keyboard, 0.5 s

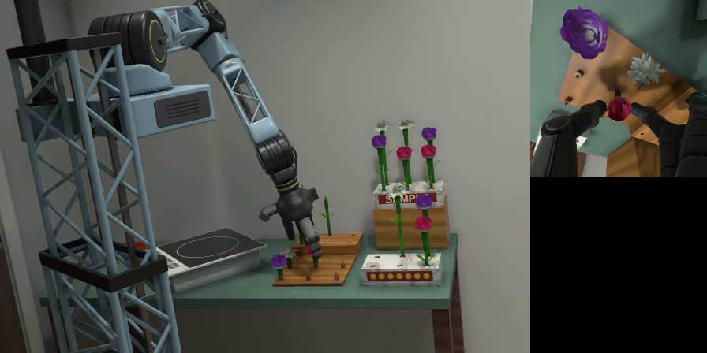R 50 594 1766, 24 97 9, -20 -4 98, 37, tips 0 -33 176, 30 117 164, 0 28 178, -30 115 165. Camera 666, -3 21 98, 99 13 0

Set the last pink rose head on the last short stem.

> a1 r38 w3 x16 thumb 0 1 0 index 0 -6 4 ring 0 -5 3
